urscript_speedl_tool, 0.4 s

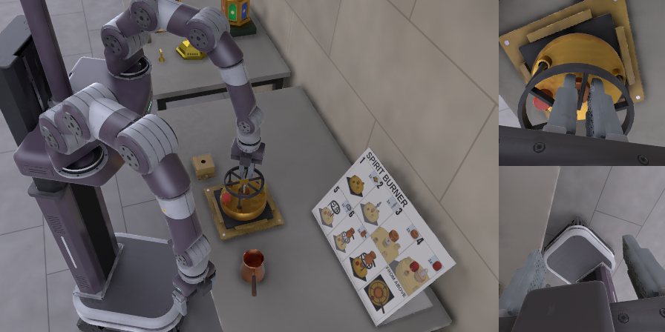R -85 1084 533, 0 100 0, -67 0 -74, 86. L 42 1086 955, 0 100 0, 98 0 -21, 16. Base. Camera 1222, 3 74 67, 100 -5 0

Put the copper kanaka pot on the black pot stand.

speedl(in_tool([0.012, -0.164, 0.014, 0.01, 0.01, 0.28]), a=5) # right
rq_move(22) # right
speedl(in_tool([0.081, -0.065, -0.092, 0.00, 0.00, 0.00]), a=5) # left
rq_move(213) # left
set_base([0.000, 0.000, 0.000])
